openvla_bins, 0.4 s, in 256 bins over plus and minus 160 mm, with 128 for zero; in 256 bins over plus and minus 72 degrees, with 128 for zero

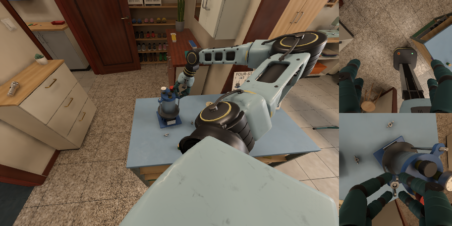R 61 -116 675, -26 59 77, -93 -36 -4, 9, tips 19 -13 131, 19 13 131, -19 12 131, -19 -13 131. L -425 100 94, 0 64 76, 55 -64 54, 112, tips 19 66 131, 19 -66 131, -19 -66 131, -19 66 131. Base. Head -57 50. Camera 696, 0 -64 -77

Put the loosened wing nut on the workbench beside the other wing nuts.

128 128 128 150 78 63 19 128 128 128 128 128 128 128 128 128 128 128 128 128 128 128 128 128 128 255 128 128 128 128 128 128 128 128 128 128 128 128 128 128 128 128 128
